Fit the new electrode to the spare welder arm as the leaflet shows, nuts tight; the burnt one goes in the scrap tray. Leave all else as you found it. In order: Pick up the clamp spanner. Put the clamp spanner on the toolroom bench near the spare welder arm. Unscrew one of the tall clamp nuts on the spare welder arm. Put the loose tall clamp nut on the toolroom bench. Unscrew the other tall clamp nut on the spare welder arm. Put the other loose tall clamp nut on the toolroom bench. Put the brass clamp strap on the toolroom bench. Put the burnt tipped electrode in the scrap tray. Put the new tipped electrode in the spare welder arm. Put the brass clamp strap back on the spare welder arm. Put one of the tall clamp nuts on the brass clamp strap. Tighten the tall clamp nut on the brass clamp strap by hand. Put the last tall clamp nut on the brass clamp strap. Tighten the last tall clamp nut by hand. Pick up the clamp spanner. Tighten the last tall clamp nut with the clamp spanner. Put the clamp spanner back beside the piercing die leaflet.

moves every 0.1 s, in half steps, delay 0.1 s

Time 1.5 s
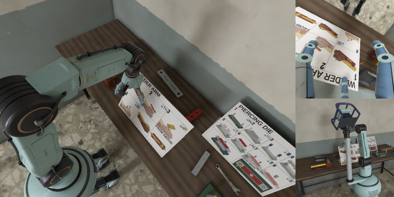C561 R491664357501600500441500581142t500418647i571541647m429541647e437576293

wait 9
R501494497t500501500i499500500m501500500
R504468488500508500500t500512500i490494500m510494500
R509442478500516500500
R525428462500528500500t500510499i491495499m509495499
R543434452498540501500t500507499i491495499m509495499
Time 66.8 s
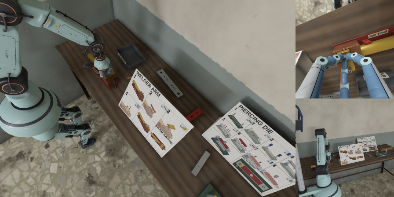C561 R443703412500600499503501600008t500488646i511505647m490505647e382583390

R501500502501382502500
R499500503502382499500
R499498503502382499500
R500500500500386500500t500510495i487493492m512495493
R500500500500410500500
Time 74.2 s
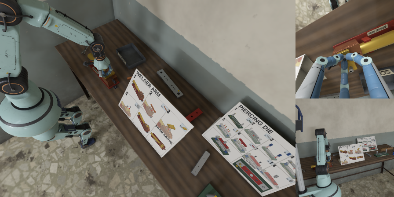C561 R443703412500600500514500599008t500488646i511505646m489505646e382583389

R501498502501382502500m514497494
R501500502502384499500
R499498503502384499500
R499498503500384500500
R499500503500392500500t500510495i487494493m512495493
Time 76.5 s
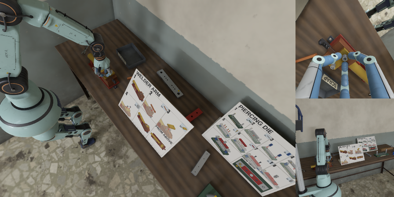C561 R443703412500600500421500561020t500482646i516509647m484509646e382583389

R500498500498616501500
R500500500500616500500
R500502500500616500500
R500500500498616501500
R500500500498618501500
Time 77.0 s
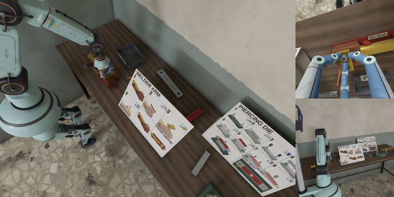C561 R443702412500600500528500596021t500482646i516509647m484509646e382583389

R500500500499616498500
R500500500499616498500
R500500500500618500500
R500500500500618500500
R500500500500614500500
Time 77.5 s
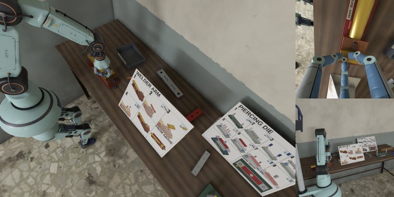C561 R443702412500600500596500529021t500482646i516509647m484509646e382583389

R500500500500616500500
R500500500500618500500
R500500500500618500500
R500500500498616501500
R500500500498616501500
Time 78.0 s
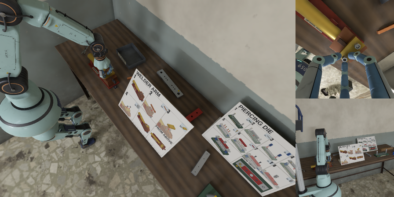C561 R443702412500600501571501429021t500482646i516509647m484509646e382583389

R500500500499616498500
R500500500499618498500
R498500501500618500500
R500500500500608500500
R500500500498568501500
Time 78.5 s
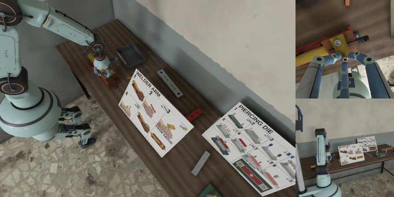C561 R443702412500600501460501408021t500482646i516509647m484509646e381583389

R500500500498524501500
R500500500500504500500
hold
hold
Rt500504500i495498500m503498500
